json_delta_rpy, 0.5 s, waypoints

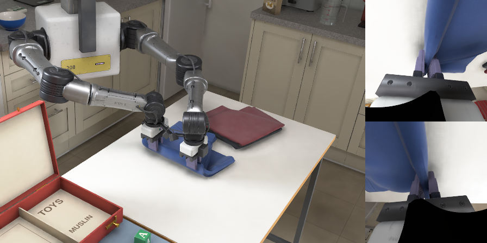R 539 95 38, -6 12 -99, 41 -90 -14, 14. L 692 164 37, -5 12 -99, -41 90 13, 10. Base. Camera 1804 -607 969, -73 47 -50, 50 86 8

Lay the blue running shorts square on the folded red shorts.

{"right": {"position": {"x": -32.0, "y": 6.2, "z": 195.1}, "rotation": {"roll": -1.9, "pitch": -0.9, "yaw": 2.7}, "grip": 0.08}, "left": {"position": {"x": -34.5, "y": 13.8, "z": 195.6}, "rotation": {"roll": -1.4, "pitch": -0.4, "yaw": 2.6}, "grip": 0.05}}
